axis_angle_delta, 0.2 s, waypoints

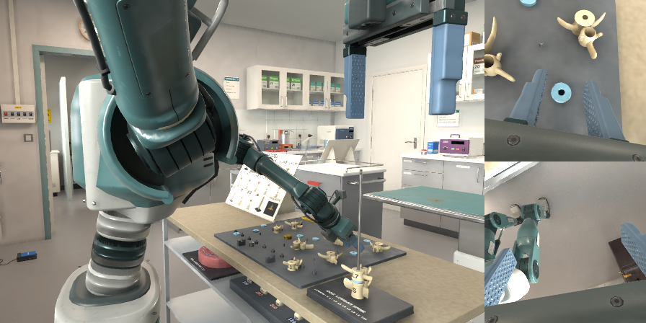R 257 -384 1255, 0 0 -100, 0 -100 0, 110. L 610 144 887, 70 8 -71, 11 -99 0, 39. Base. Camera -1 -672 1233, 31 95 -10, 95 -31 -1

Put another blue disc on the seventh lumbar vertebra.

right position: 0.0 0.0 0.0
left position: 0.0 0.0 -1.3; gripper: 2.9
base: 0.0 0.0 0.0
